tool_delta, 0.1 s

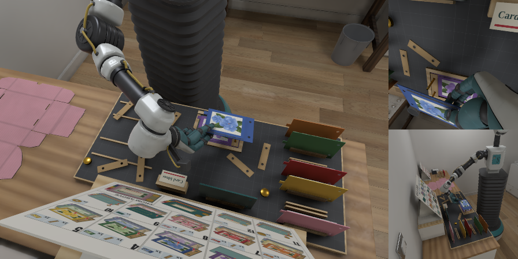R 30 606 384, 75 11 65, -5 99 -11, 1, tips 15 39 125, 24 55 126, 6 54 125, -10 43 55, -22 42 51. Base. Camera 725, -2 85 53, 100 3 0

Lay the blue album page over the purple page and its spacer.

R460512502511502510499t501511497i499495498m500494497r500500500l500500500 B500500500
